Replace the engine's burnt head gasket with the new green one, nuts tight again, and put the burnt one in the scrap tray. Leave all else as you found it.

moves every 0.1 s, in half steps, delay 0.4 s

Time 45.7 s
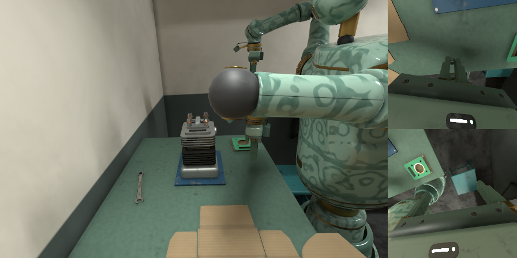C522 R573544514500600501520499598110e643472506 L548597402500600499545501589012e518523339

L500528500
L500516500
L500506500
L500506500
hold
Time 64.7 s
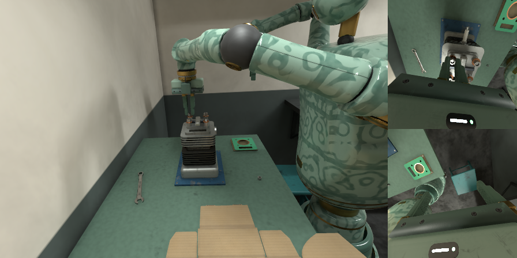C522 R573544514499600501520499598110e643472506 L493562432500600500600500497012e527504369

L500500500498384500500
L500500500498384500500
L500500500500384500500
L500500500500384500500
L500500500500382500500
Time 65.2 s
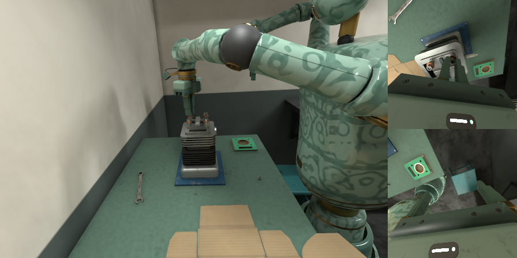C522 R573544514499600501520499598110e643472506 L493562432500600500536500593012e527504369

L500500500500382500500
L500500500498384500500
L500500500498384500500
L500500500500384500500
L500500500500384500500
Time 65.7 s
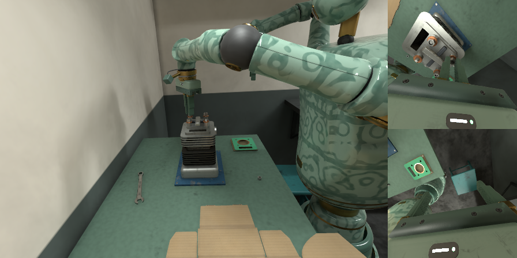C522 R573544514499600501520499598110e643472506 L493562432500600500440500580012e527504368

L500500500500384500500
L500500500500392500510
L500500500500432500509
hold
L502498500
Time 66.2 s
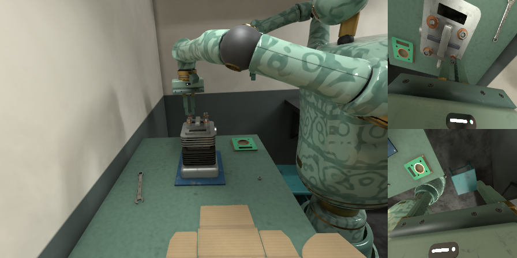C522 R573544514499600501520499598110e643472506 L493562432500600500404500471012e527505368

L502498500500500500500
hold
hold
L500500498500548500500
L502498498502596500500
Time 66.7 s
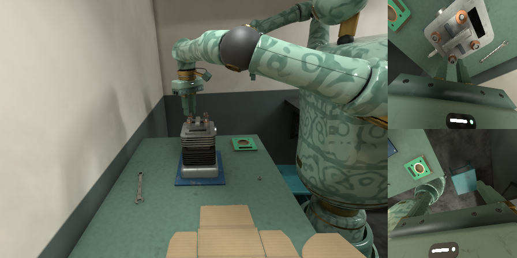C522 R573544514499600501520499598110e643472506 L493562433500600500424500435021e527505369

L502498498502612500500
L500498500500612500500
L500500500500612500500
L502500500500614500500
L500500498500614500500
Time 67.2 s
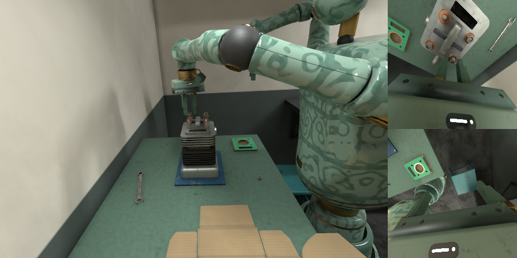C522 R573544514500600501520499598110e643472506 L493562432500600500403500476021e527505368

L500498500500612500500
L500498500502612502500
L502498500502612502500
L500498498500612500500
L500500498500612500500
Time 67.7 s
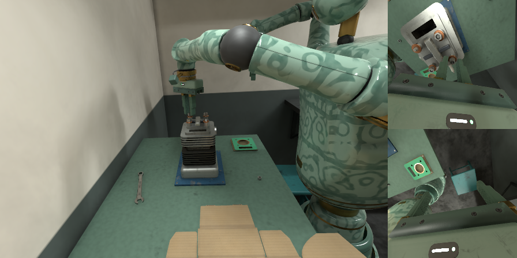C522 R573544514500600501520499598110e643472506 L493562432501600500441501581021e527504369

L502500500500612500500
L502498500500612500500
L500498500502614500500
L500500500502614500500
L500500498500612500500
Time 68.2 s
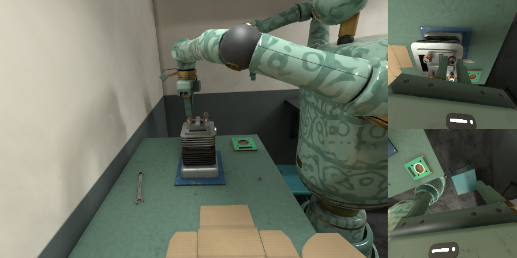C522 R573544514500600501520499598110e643472506 L493562432500600500534500594021e527504368

L500498498500612500500
L502498500502612500500
L502500500502604500500
L500500498500564500500
L500498498500522500479
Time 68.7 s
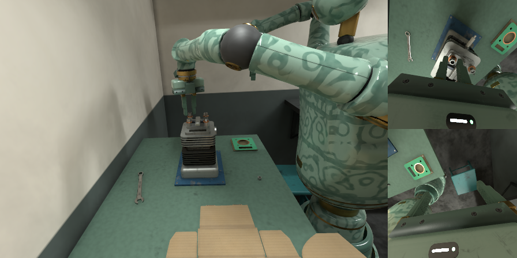C522 R573544514500600501520499598110e643472506 L493562432500600500599500515021e527504369

L500498500
hold
hold
hold
hold
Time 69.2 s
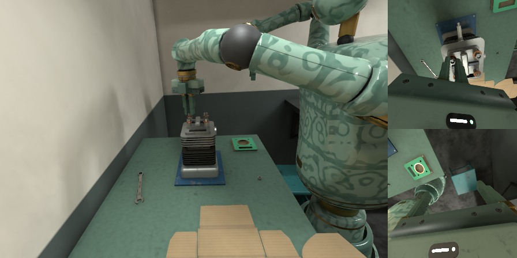C522 R573544514500600501520499598110e643472506 L493562432500600500589500455012e527504368

L500498500500454500500
L500498500500408500500
L500498500500394500500
L500498500498392500500
L500498500498392500500
L500498500500392500500
L500498500500392500500
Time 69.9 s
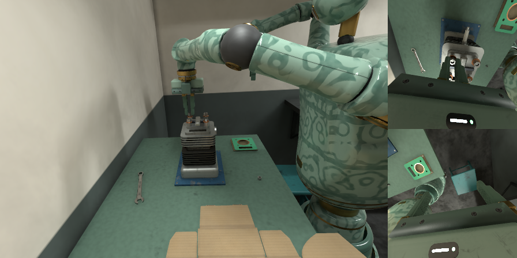C522 R573544514499600501520499598110e643472506 L493562432500600500600500508012e527504368

L500498500500392500500
L500498500500392500500
L500498500498392500500
L500498500498390500500
L500498500500390500500
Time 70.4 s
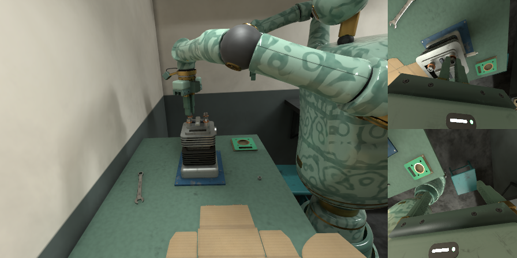C522 R573544514499600501520499598110e643472506 L493562432500600500552500585012e527504368

L500498500500392500500
L500498500498392500500
L500498500498392500500
L500498500500392500500
L500498500500392500500
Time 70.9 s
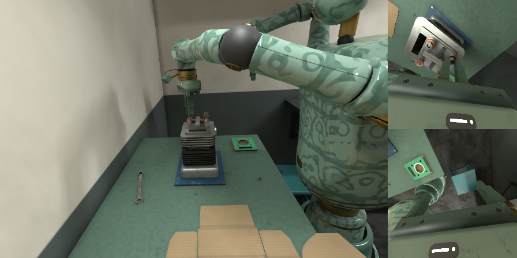C522 R573544514499600501520499598110e643472506 L493562432500600500444500583012e527504368

L502498500498400500500
L502494500500438500500
L500488498500478500500
L500484498
L502486500
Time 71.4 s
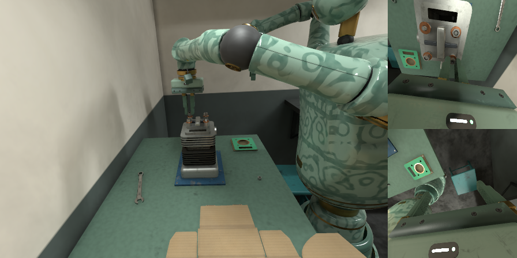C522 R573544514500600501520499598110e643472506 L493561432500600500400500496012e527504369

L502492500
hold
hold
L508494497500506500500
L519488492500516500500
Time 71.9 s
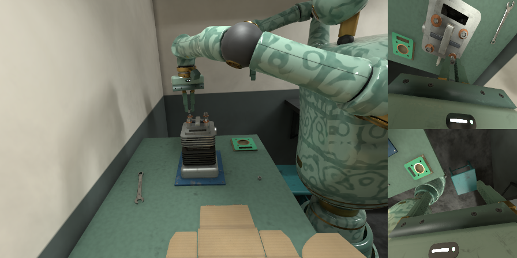C522 R573544514500600501520499598110e643472506 L493559432500600500401500486012e527503369

L542484484500532500500
L565488476500550500500
L582494468500564498500
L590502465500570498500
L586518466500574498500
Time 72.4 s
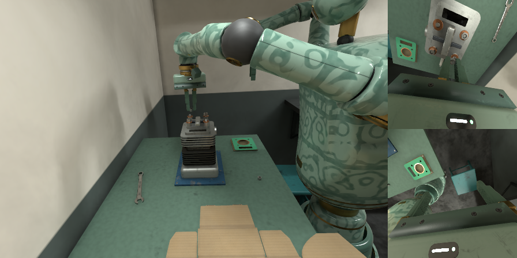C522 R573544514500600501520499598110e643472506 L498557431500600500400500500012e527500365

L579536470498576498500
L571556473498574500500
L565570474500574500500
L563576476500574498500
L561576476500574498500
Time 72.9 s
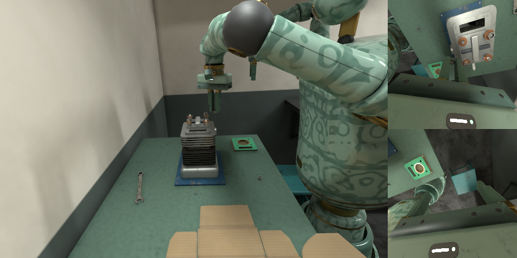C522 R573544514500600501520499598110e643472506 L520560423500600500421500562012e526497351

L561574478500574500500
L561574478500574500500e493526513
L559576478500574498500e494526518
L552578479500572498500
L546578483500568500500
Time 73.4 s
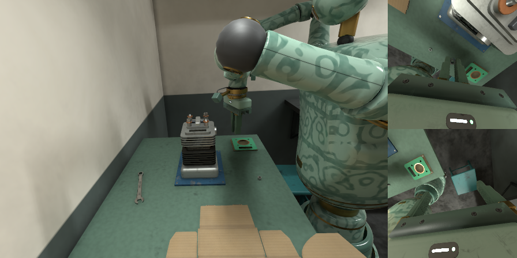C522 R573544514500600501520499598110e643472506 L538581417499600500481500598012e522505350

L538578486502562500500
L525566490502544500500
L515554495500526500500
L506544499500512500500
L502536498
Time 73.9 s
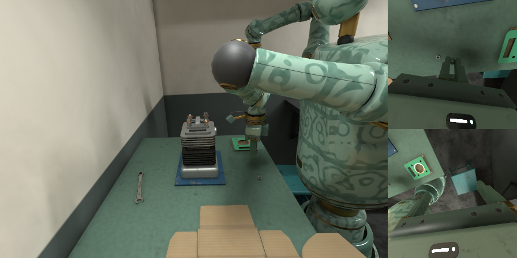C522 R573544514499600501520499598110e643472506 L551603412500600500547500588012e520514356

L500526498
L500516500
hold
hold
hold
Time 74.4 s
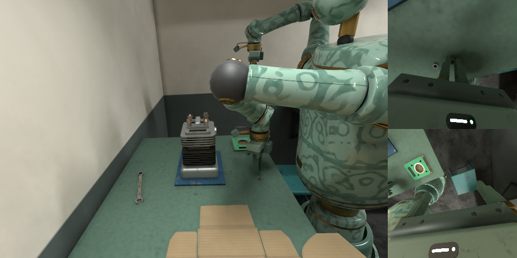C522 R573544514500600501520499598110e643472506 L553614411500600500558500582012e520521359

L500504500500500500510
L500504500500500500509
hold
hold
hold
hold
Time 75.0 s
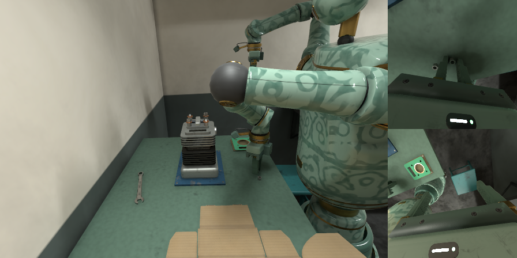C522 R573544514500600501520499598110e643472506 L553616411500600500558500582021e520522360

L500496500
L500490500
L500478500
L500464500
L494452501500510500500
L485444507500530500500
L473434513500556500500
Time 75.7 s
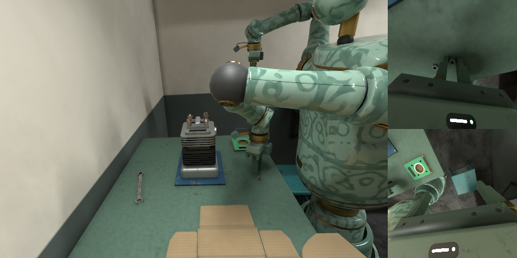C522 R573544514499600501520499598110e643472506 L553614411500600500558500582021e520521359

L458424520500580500500
L449418523500594500500
L447416525500602500500
L447414527500604500500
L447414527500604500500
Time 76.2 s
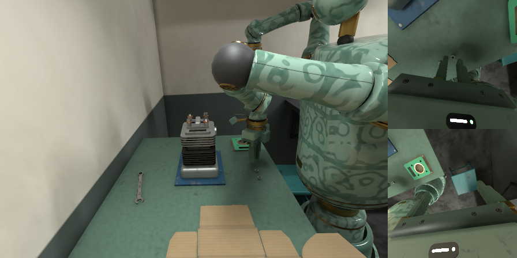C522 R573544514500600501520499598110e643472506 L548599413500600500580500560021e522507355

L447414525500606500500
L447416525500606500500
L443422526500604500500
L439428530500602500500
L432442533502598500500
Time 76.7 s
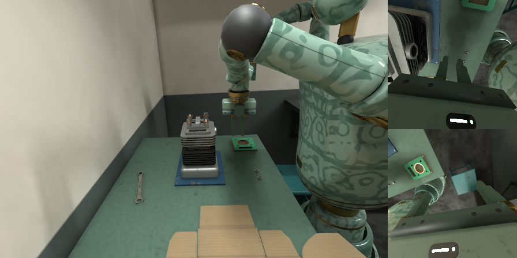C522 R573544514500600501520499598110e643472506 L535577420500600500597500478021e526497353

L430462535502594500500
L439486528500576502500
L458508518500550502500
L479524508500526502500
L494534503500510502500
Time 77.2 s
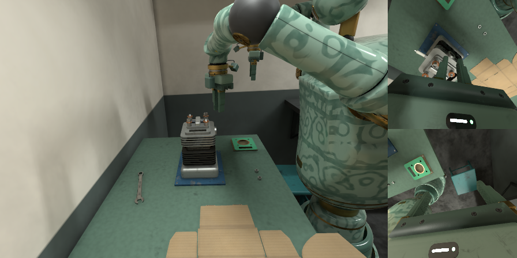C522 R573544514499600501520499598110e643472506 L516556428501600500528500404021e530492359

L500534500
L500524498
L500512498
hold
hold
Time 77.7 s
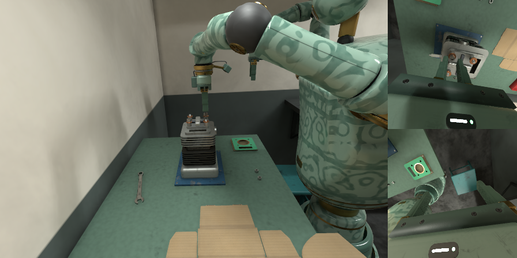C522 R573544514499600501520499598110e643472506 L508559432500600500495500400021e529496363

hold
hold
hold
L500500500500500500479
hold
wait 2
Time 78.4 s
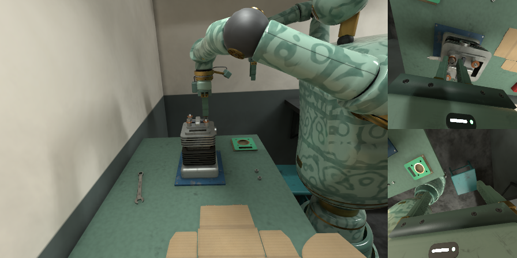C522 R573544514500600501520499598110e643472506 L508563432500600500495500400021e528498363

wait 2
L500500498500474500500
L500500498500428500500
L500500498500396500500
L500500498500388500500
L500500498500388500500
L500500498500386500500e506490503
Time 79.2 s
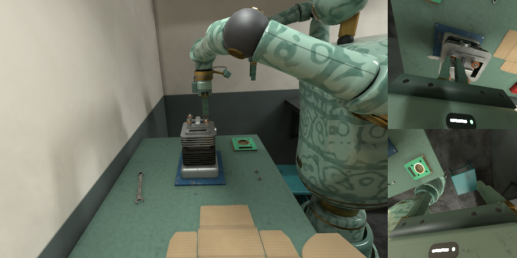C522 R573544514499600501520499598110e643472506 L508563432500600500503500400012e528498363

L500500498500386500500
L500500498498386500500
L500500498498388500500
L500500498498388500500
L500500498498386500500
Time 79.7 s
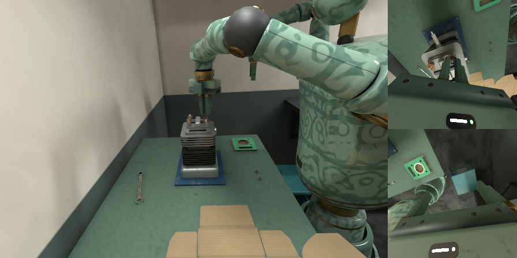C522 R573544514499600501520499598110e643472506 L508563432500600500593500462012e529496363

L500500498498386500500
L500500498498386500500
L500500498498386500500
L500500498498388500500
L500500498498388500500
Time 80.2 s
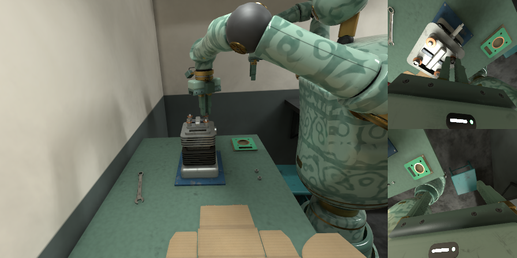C522 R573544514499600501520499598110e643472506 L508563432500600500577500564012e529495364

L500500498498386500500
L500500498498386500500
L500500498498388500500
L500500498498388500500
L500500498498386500500e511488511
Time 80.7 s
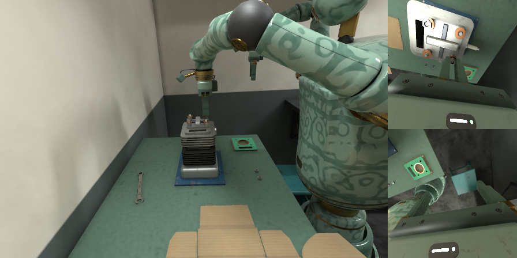C522 R573544514499600501520499598110e643472506 L508563432500600500490500599012e530494364

L500500498498386500500
L500500498498388500500
L500500498498388500500
L500500498498412500510
L500500498498458500509
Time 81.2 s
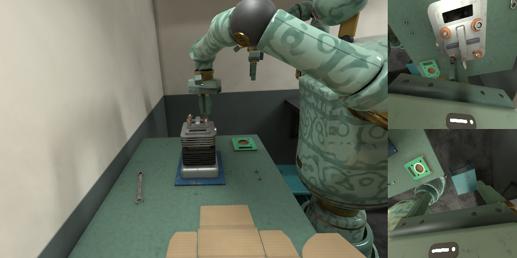C522 R573544514499600501520499598110e643473506 L508562432500600501404500527012e532491365

hold
L500498500500500500500
hold
hold
hold
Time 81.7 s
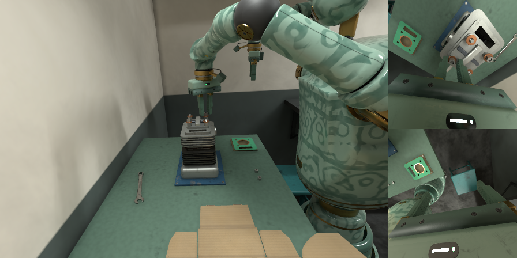C522 R573544514500600501520499598110e643472506 L508563432500600500410500456021e534490367

L502500498500550500500
L502500498500600500500
L500498500502616500500
L500498500502616500500
L502500500500616500500
L502500500500616500500
